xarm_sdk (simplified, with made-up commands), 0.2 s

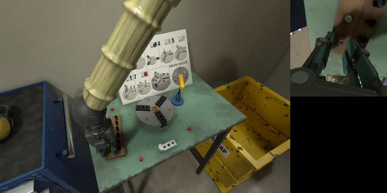R 598 57 50, 1 0 -100, -33 -94 -1, 28. Camera 297 52 582, 61 -34 -71, -52 -85 -4
arm.set_servo_cartesian([597.5, 57.1, 49.6, -179.6, -0.3, -19.2])
arm.set_gripper_position(213)

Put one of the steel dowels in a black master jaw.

arm.set_servo_cartesian([597.7, 57.0, 49.4, -179.7, -0.3, -19.2])
arm.set_gripper_position(0)
